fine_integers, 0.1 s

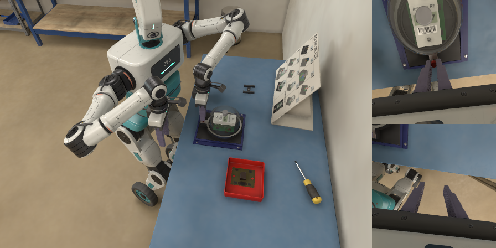R 321 -270 179, 0 0 -100, 39 -92 0, 50. L 338 -9 75, 0 0 -100, 38 -92 0, 13. Base. Camera 830 -787 1057, -40 53 -75, 82 56 -5
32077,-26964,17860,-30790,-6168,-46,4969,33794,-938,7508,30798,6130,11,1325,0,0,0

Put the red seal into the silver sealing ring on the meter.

32070,-26960,17859,-30791,-6169,-45,4969,33793,-937,7009,30798,6133,20,0,-1,1,3
